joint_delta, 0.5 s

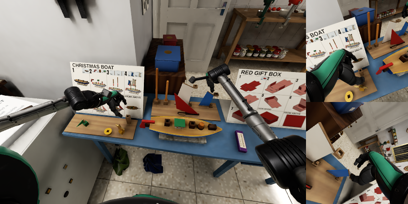R joints 51 11 -37 58 2 -60 17, 694 -180 165, 15 -34 -93, 99 13 11, 32, tips 15 23 124, 24 71 125, 6 70 125, -10 40 66, -21 39 59. L joints 5 72 -25 119 48 -38 57, 447 245 165, 7 -40 -91, -100 -8 -4, 40, tips 15 -9 125, 15 -84 126, 6 -43 74, -10 -40 66, -21 -39 60. Torso joints 354. Base. Head 12 45. Camera 93 17 631, 67 15 -73, 21 -98 -1

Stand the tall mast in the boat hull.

R492489492467477530521490t500505500i500495500m500495500r499500500l499500500 L501500500500500499500501i500500500m500499500r500500500l500500500 B500500500
